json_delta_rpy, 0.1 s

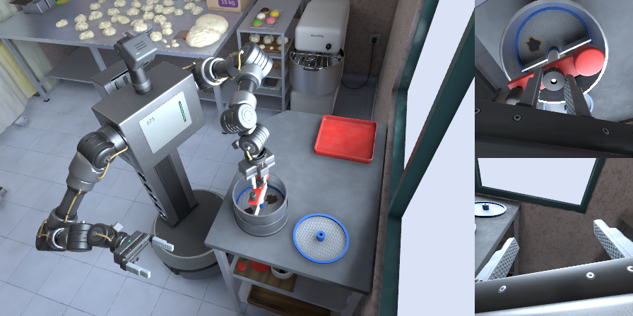R 478 -374 182, 95 29 -7, 30 -86 42, 110. L 548 25 195, 0 0 -100, 30 96 0, 31. Camera 1002 -468 1066, -50 45 -74, 76 64 -11

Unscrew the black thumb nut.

{"left": {"grip": 0.40}}
